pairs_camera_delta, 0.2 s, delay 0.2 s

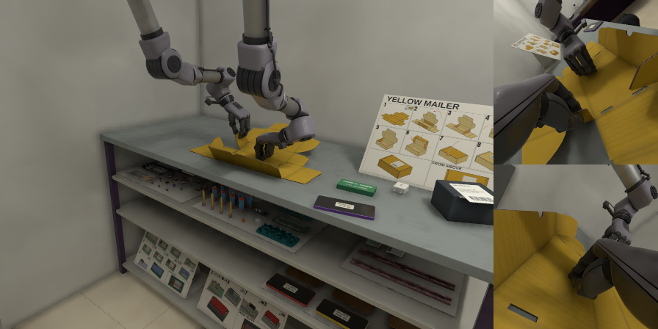R 49 -21 1211, -27 76 59, -73 -56 40, 0, tips 14 46 119, 21 52 126, 5 51 124, -11 51 122, -29 52 110. L -30 -120 1330, 6 93 37, -85 -15 50, 0, tips 15 -38 124, 21 -51 125, 5 -53 126, -11 -40 66, -27 -38 59. Base. Camera 406, 3 -94 -34

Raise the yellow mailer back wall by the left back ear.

R: position x=-3 y=+19 z=-3 rotation rx=-1.5 ry=+0.2 rz=-0.5 thumb thumb_x=+6 thumb_y=+32 thumb_z=-19 index index_x=-2 index_y=-24 index_z=-13 middle middle_x=+0 middle_y=-12 middle_z=-5 ring ring_x=+0 ring_y=+0 ring_z=+0 | L: position x=+0 y=+2 z=-3 rotation rx=-0.1 ry=+0.0 rz=+0.0 thumb thumb_x=+6 thumb_y=-41 thumb_z=-24 index index_x=-2 index_y=+22 index_z=-11 middle middle_x=+0 middle_y=+21 middle_z=-14 ring ring_x=+0 ring_y=+0 ring_z=-4 little little_x=+0 little_y=+0 little_z=-3 | base forward=+0 left=+0 turn_left=+0.0
